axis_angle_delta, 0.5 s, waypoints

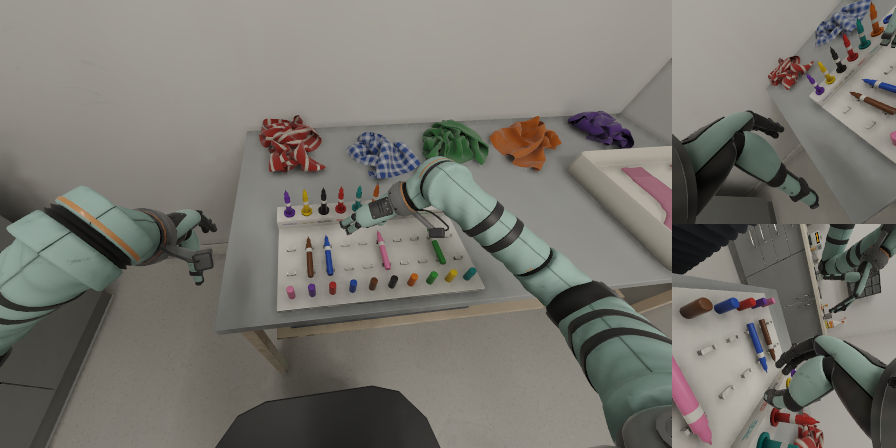R 484 -112 94, 40 15 -90, -19 98 8, 31, tips 12 18 104, 20 61 106, 6 60 105. L 400 170 177, 0 0 -100, -100 0 0, 81, tips 13 10 103, 18 -89 104, 3 -90 105. Base. Camera 151 -11 540, 61 -9 -79, -13 -99 2

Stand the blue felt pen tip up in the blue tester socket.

right position: -1.4 6.5 -2.7; rotation: -0.19 0.96 -0.22 32.8; gripper: 3.1; index: 0.0 0.0 0.0; middle: 0.0 0.0 0.0
left position: 0.0 0.0 0.0
base: 0.0 0.0 0.0
